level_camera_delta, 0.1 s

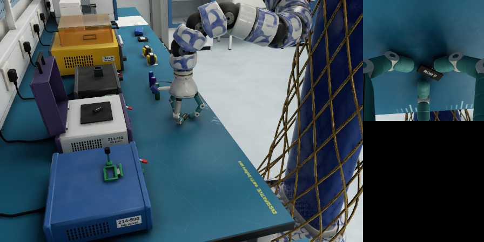R 4 525 925, 1 100 0, 36 -1 93, 31, tips 0 -23 133, 21 12 132, -20 12 133. Camera 1328, 0 50 87, 100 1 0

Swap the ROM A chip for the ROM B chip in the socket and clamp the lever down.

R499500500500500500493t500505500i496497500m505497500
